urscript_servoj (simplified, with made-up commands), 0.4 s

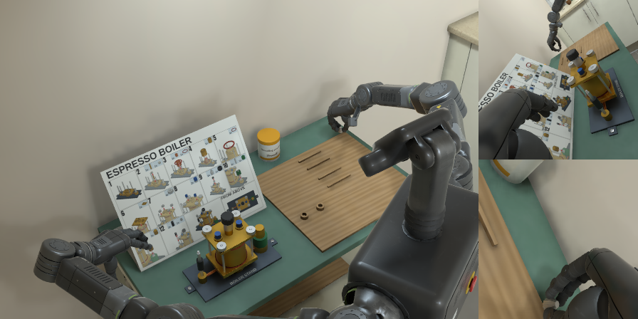R joints 79 72 -109 52 119 -25 -41, 483 -690 52, 1 -26 -97, 100 5 0, 8, tips 16 34 125, 24 57 126, 6 57 126, -10 41 60, -21 40 54. L joints 78 22 -45 31 104 -98 -88, 596 193 208, -3 -28 -96, 10 95 -28, 96, tips 15 12 123, 21 -106 124, 4 -106 125, -13 -107 122, -28 -104 102. Torso joints 291. Base. Camera -147 727 1281, 45 -60 -66, -83 -56 -6
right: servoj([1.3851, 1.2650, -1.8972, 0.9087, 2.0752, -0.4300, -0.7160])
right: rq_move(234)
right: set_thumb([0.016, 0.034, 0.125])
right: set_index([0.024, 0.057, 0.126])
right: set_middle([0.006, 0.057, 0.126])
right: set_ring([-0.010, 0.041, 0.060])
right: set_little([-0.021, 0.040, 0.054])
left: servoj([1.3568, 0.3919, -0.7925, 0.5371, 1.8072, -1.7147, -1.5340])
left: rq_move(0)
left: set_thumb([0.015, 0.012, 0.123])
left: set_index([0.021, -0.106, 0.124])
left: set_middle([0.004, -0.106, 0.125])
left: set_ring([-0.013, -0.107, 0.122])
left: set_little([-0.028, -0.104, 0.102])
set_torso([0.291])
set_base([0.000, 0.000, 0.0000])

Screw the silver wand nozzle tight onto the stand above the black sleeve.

right: servoj([1.4272, 1.2931, -1.9104, 0.9987, 2.0056, -0.4388, -0.6740])
right: rq_move(255)
right: set_thumb([0.015, 0.041, 0.123])
right: set_index([0.023, 0.054, 0.125])
right: set_middle([0.006, 0.054, 0.124])
right: set_ring([-0.010, 0.041, 0.059])
left: servoj([1.3563, 0.3927, -0.7922, 0.5387, 1.8076, -1.7147, -1.5335])
set_base([0.000, 0.000, -0.0001])
